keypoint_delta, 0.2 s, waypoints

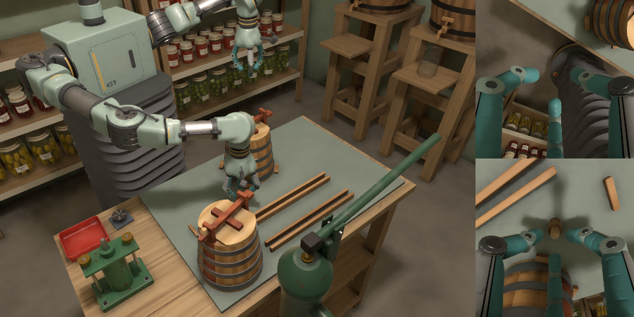R -21 778 763, -1 100 0, -91 0 41, 33, tips 0 -24 147, 21 12 147, -21 13 147. L 17 564 1144, 0 100 0, 10 0 -99, 44, tips 0 30 147, 26 -15 147, -26 -15 146. Base. Camera 856, -3 65 76, 100 4 0

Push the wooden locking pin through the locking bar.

R499505500493499502508499495t500502499i497498499m502499499 L500500500500500504500501495t500500500i500500500m500500500 B500500500
